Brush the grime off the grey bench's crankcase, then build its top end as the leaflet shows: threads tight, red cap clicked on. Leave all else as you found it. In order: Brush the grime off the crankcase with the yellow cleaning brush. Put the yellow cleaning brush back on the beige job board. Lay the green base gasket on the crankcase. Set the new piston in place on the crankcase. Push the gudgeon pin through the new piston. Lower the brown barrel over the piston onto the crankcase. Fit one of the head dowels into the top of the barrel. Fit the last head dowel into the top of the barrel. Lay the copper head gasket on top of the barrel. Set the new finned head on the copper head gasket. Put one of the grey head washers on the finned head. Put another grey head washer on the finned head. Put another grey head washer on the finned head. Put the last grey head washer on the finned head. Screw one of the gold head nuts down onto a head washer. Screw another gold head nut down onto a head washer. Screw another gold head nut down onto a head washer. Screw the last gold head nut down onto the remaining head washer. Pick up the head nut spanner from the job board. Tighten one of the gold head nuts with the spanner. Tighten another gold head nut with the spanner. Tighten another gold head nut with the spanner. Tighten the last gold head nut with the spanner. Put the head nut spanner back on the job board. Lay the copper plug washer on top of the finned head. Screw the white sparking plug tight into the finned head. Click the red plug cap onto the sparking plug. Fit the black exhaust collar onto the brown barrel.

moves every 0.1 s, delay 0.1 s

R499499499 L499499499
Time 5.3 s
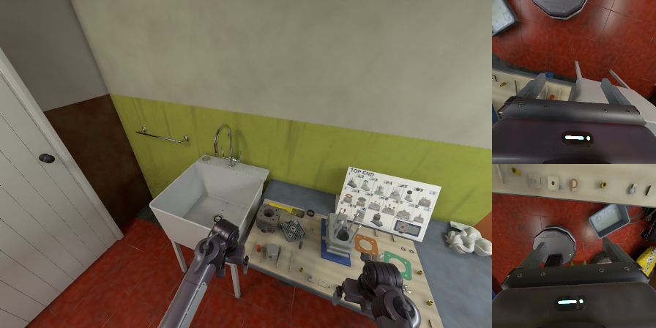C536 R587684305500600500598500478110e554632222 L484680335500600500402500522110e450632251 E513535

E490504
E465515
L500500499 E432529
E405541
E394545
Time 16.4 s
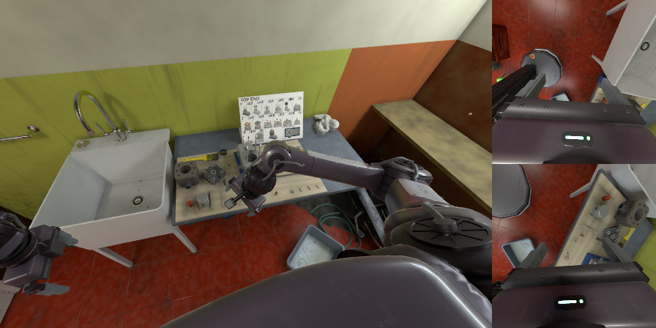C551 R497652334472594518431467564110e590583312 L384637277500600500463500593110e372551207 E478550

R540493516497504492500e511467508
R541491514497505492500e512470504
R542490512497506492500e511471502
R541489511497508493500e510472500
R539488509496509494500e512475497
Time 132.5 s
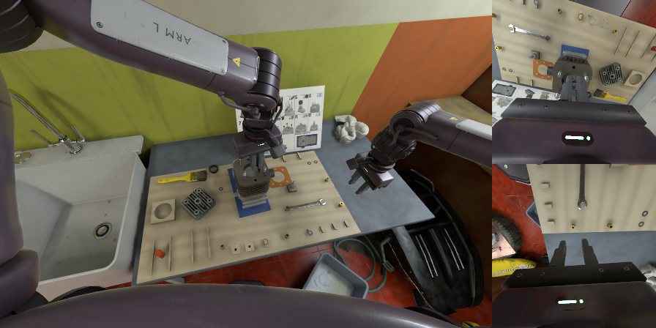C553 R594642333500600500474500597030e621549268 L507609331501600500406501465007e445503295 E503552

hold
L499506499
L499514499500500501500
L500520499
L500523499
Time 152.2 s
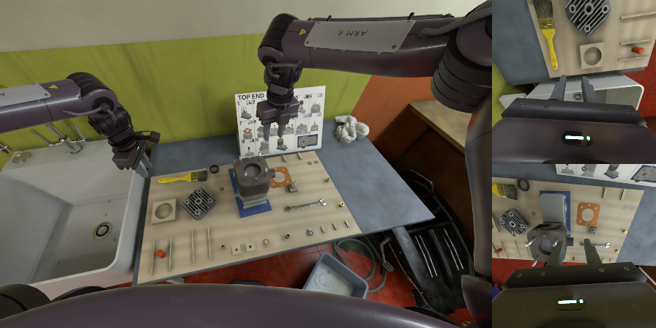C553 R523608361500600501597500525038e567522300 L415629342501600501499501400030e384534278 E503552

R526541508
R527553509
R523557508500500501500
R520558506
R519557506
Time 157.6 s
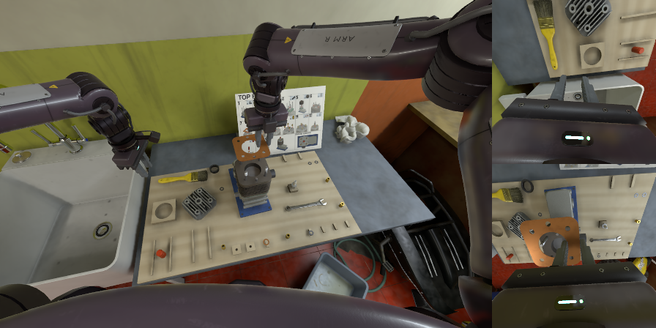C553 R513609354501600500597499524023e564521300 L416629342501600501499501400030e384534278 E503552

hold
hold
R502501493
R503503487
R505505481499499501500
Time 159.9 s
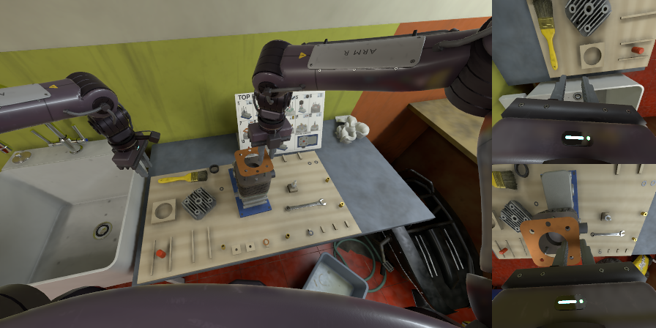C553 R515614344500600499597500526023e572522299 L415629342501600501499501400030e384534278 E503552

R500499498
hold
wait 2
R501500499
R501502499
R502503499
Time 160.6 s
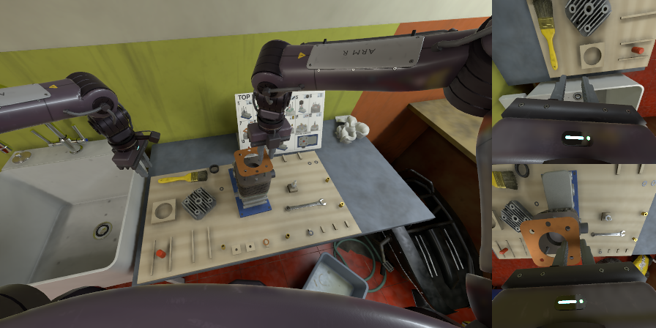C553 R515614344500600499597500526023e572522300 L415629342501600501499501400030e384534278 E503552

R502504499
R501504498
R501504498501501500500
R501504498e496500501
R501505499
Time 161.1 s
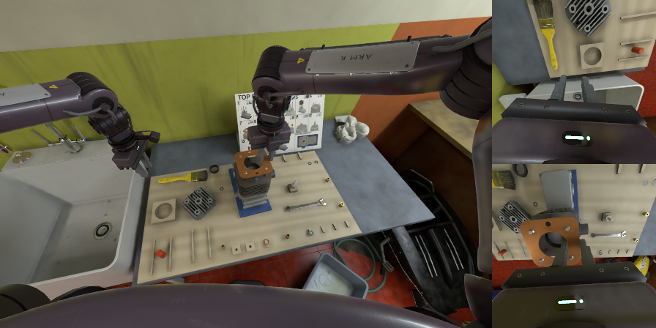C553 R515617344500600500597500525023e572523300 L415629342501600501499501400030e384534278 E503552

R501504499
R501504499
R501505499
R501505498
R501504498
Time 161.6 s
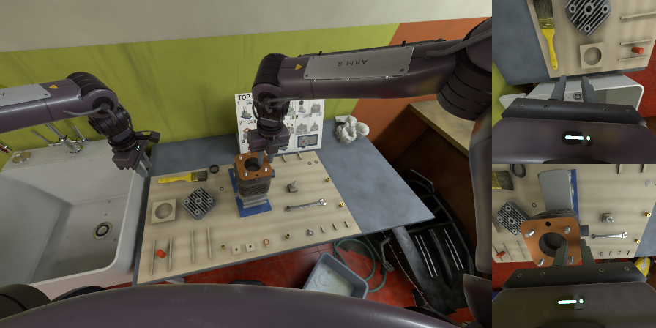C553 R515620344500600500597500525023e571524300 L415629342501600501499501400030e384534278 E503552

R501504498
R501504499
R501504499
R501504499
R501504499
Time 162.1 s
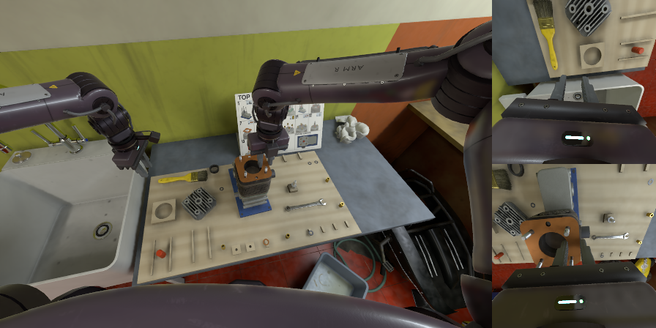C553 R515623344500600500597500525023e571526301 L415629342501600501499501400030e384534278 E503552

R501505498
R501505498
R501504499
R501503499
R501502498
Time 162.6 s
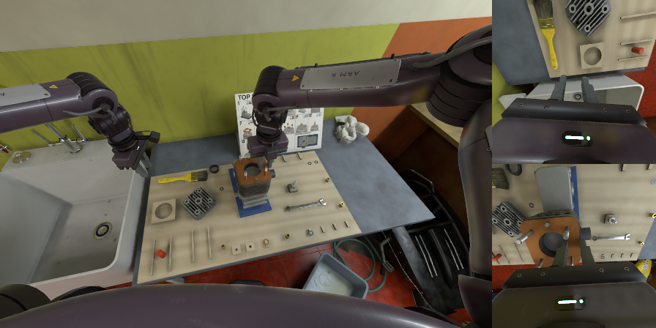C553 R515625344500600500597500525023e571528302 L415629342501600501499501400030e384534278 E503552

hold
hold
R501501499500500500511
hold
hold
hold
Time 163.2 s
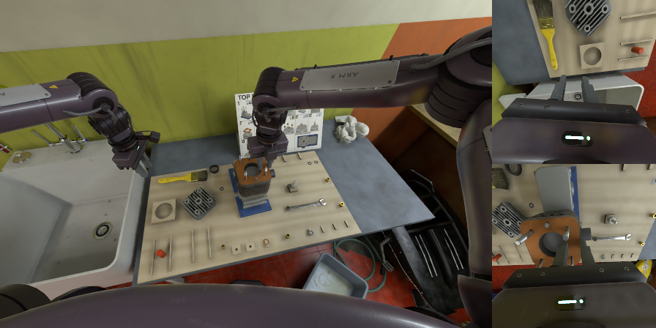C553 R515626344500600500597500525029e571528302 L415629342501600501499501400030e384534279 E503552

hold
hold
R501496498 L503500498500497500540
R501490498 L505503497500492500540
R501481498 L510507497500483500540
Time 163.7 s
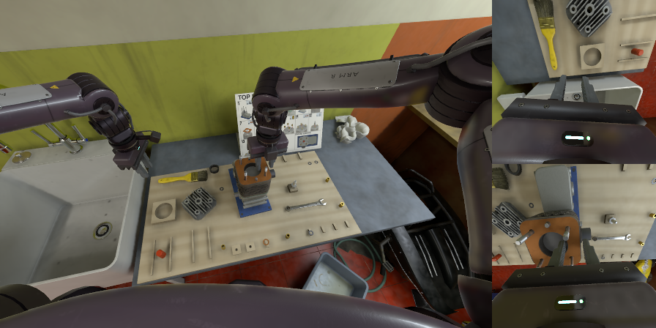C553 R515625344500600500597500525034e571528302 L416630342501600501502501400030e384534279 E503552

R501471499 L515513496500473500540
R508468498500500500496e503482492 L519518495500465500540
R519472496 L522520494500459500540
R533482494 L524521494500457500540
R548494493 L524522494500456500540e510512515
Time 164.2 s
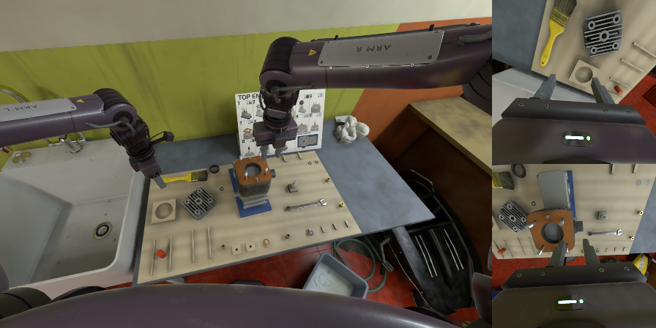C553 R523610343500600500597500525030e579519296 L427640339500600500566500425084e387540284 E503552

R557501492 L524522494501456500500e510511514
R558503491 L524521494501456501500
R557503490 L523522494500456500500
R556502490e533503477 L522522494500455500500
R556502491e529502476 L522522494500455500500
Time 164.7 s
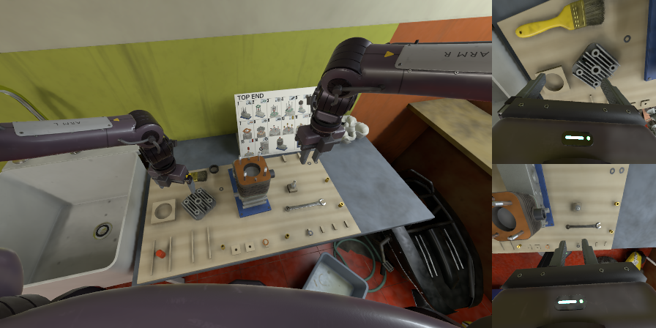C553 R551612339500600500597500525030e597520287 L437652337499600500600501492110e390547290 E503552

R556502491e528504475 L523522494501456500500
R557502491500500500500e525506476 L522521494501458500500
R557503491e522506476 L520518495500462500500
R552502492 L516515496500469500500
R544501493 L510510497500479500500
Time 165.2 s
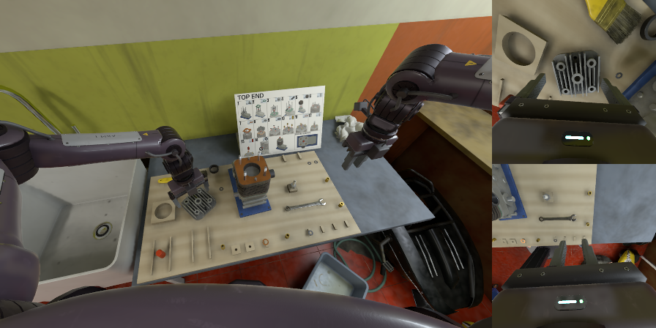C553 R584614334499600500597501525030e615524269 L450664334499600500573501568110e398558297 E503552

R533501494 L504505498501489500500
R520500495 L501501498
R510499497
hold
hold
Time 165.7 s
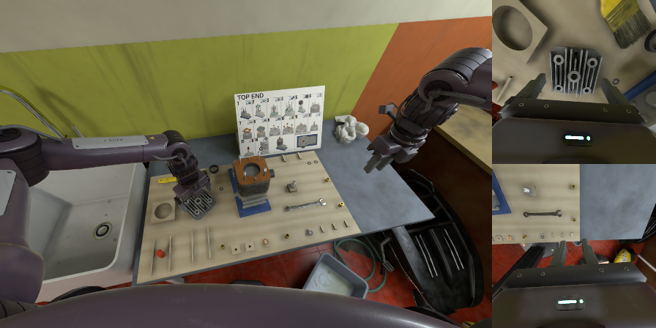C553 R595614333499600500597500525030e619526265 L451666334499600500566500575110e399560298 E503552

hold
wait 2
R498499499 L498500499
hold
hold
R499499499
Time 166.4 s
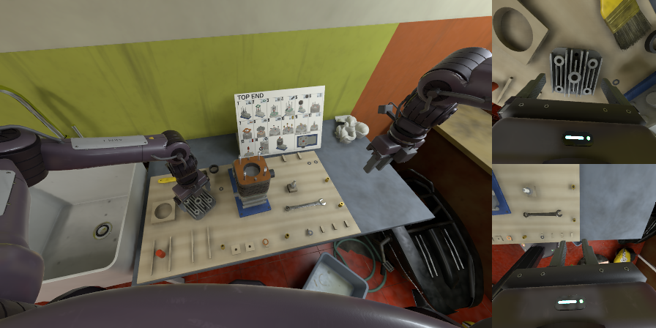C553 R595614333500600500597500525030e619526265 L451666334499600500566500575110e399560297 E503552

hold
hold
L500503499500499499500
L500507499
L500510499500500499500
L500513499
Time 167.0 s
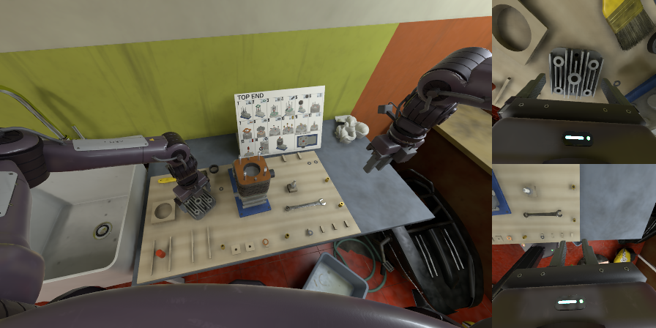C553 R595614333500600500597500525030e618526265 L451669334500600500566500575110e399561297 E503552

L500512499
L500508499500500500500
L499503499
hold
hold
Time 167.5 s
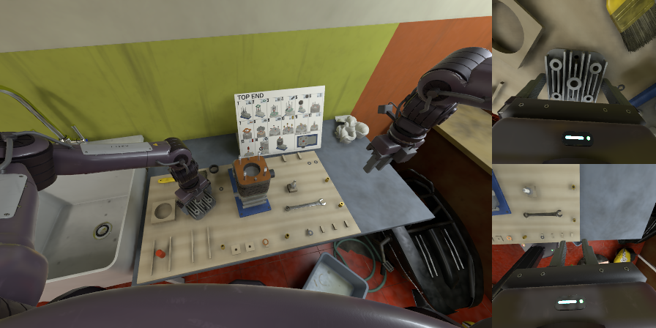C553 R595614333500600500597500525030e618526265 L451673334500600500566500575110e400563298 E503552

L499500499500500500460
L500500500500500500460
L500499499500500500460
hold
hold
L499500499500500500460
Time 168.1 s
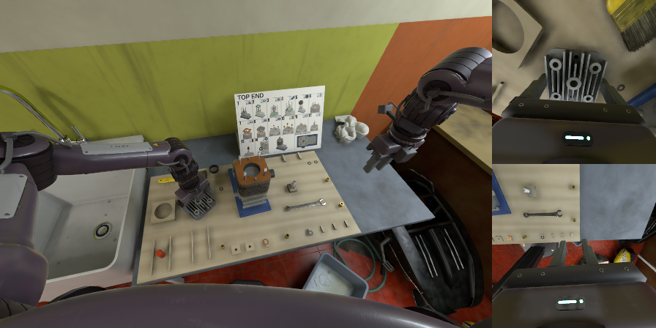C553 R595614333500600500597500525030e618526265 L451673334500600500566500575101e400563298 E503552

L499500499500500500490
L499500499500500500490
L499500499500500500490
hold
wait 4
L500494499
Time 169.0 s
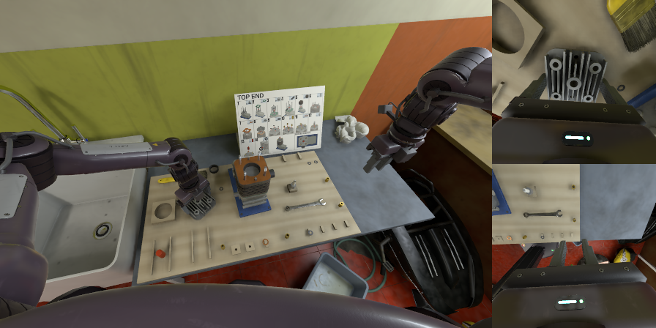C553 R595614333500600500597500525030e618526265 L451673334500600500566500575101e400563298 E503552

L501486499e501492502
L504471500500502500500e498484501
L508458499500505500500e498482501
L516449497501509500500e501477503
L521445497501512500500e505475506
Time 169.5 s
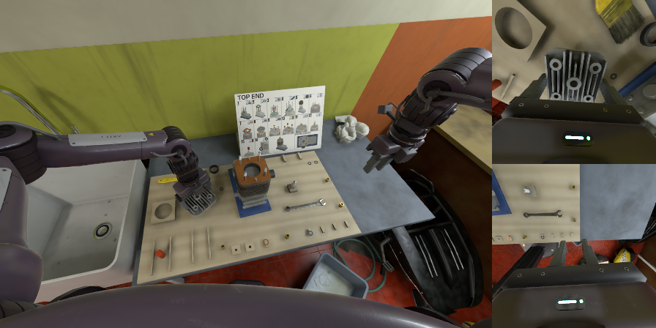C553 R595614333500600500597500525030e619526264 L454660334500600500570500572101e399558297 E503552

L524443496500514500500e510470507
L525443497500514500500e516459508
L524443497500514500500e521449506
L523443496500514500500e521448501
L523443495500514500500e522452497
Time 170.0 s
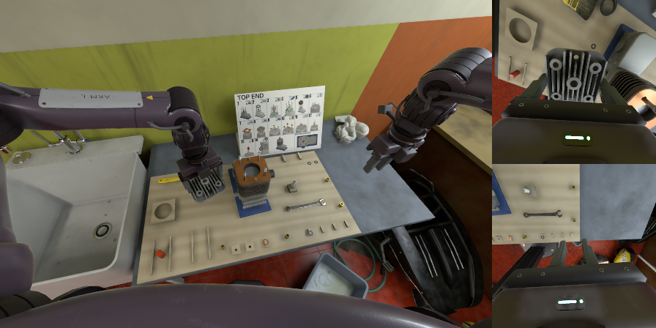C553 R595614333500600500597500525030e618526264 L467630332500600500586500551101e404538300 E503552

L524445495500514500500e524455495
L530449496501514500500e529461496
L538457495501514500500e535471500
L548474493500509500500e542481505
L554491492e549486507
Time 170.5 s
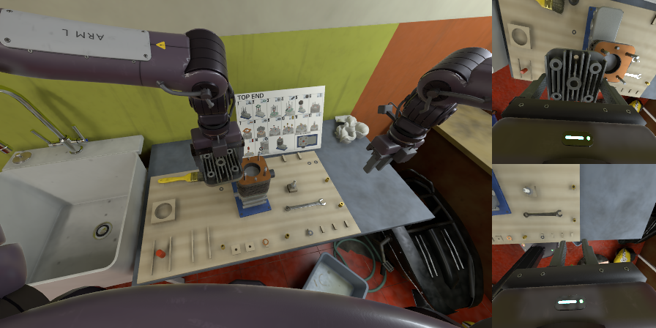C553 R595614333500600500597500525030e619526265 L487603329499600500596501526101e423513299 E503552

L550501493e546495508
L540505494e538503508
L526504495e526505505
L514501496e516503503
L505499497e508502502
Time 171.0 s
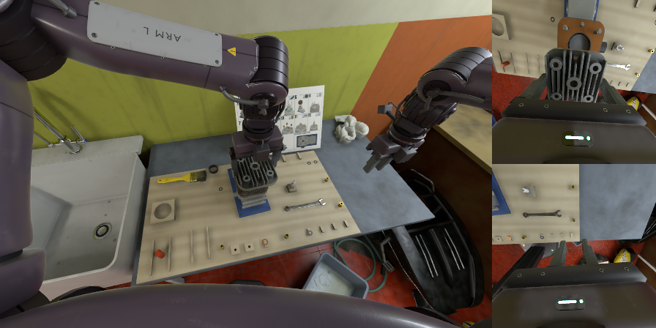C553 R594614333500600500597500525030e618526264 L507606327499600500596501526101e440513302 E503552

Le504501501
hold
L500497499
L500497500
L498498504
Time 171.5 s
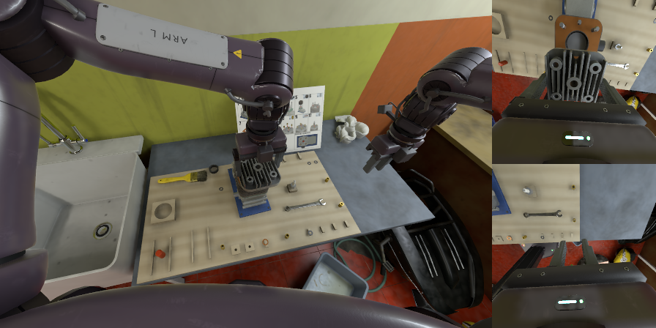C553 R595614333500600500597500525030e618526265 L508606327499600500596501526101e441513302 E503552

L495499510
L494500516
L493501520
L494502521500500499500
L494502520
